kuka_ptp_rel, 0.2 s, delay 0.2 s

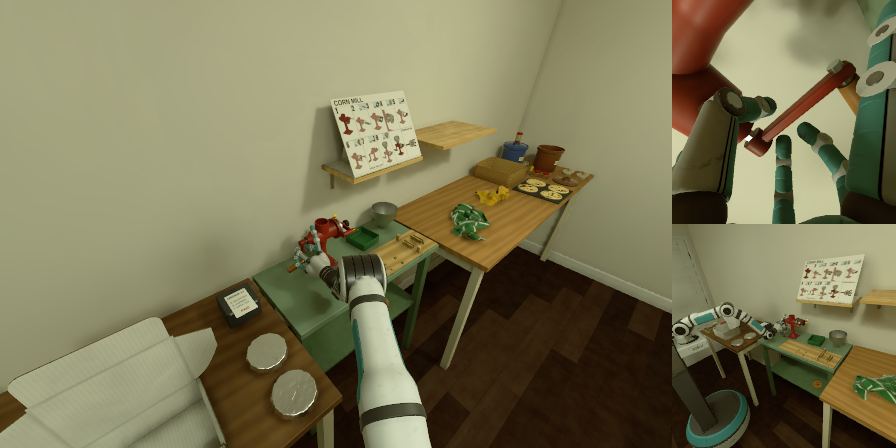R joints 26 71 72 -38 -67 -64, 863 -235 119, 98 15 12, -16 98 8, 32, tips 0 -26 146, 107 -35 134, 13 18 147, -14 18 146, -104 -34 136. Torso joints 712. Base. Head -32 32. Camera 19 137 821, 71 -45 -53, -54 -84 0

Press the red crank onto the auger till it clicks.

PTP_REL {A1 0.25, A2 -2.28, A3 4.45, A4 1.45, A5 -1.12, A6 -1.67}
GRIP(31.1)
SET_index({index_x 0.9, index_y 0.0, index_z -1.2})
SET_little({little_x -1.1, little_y -0.3, little_z -1.2})
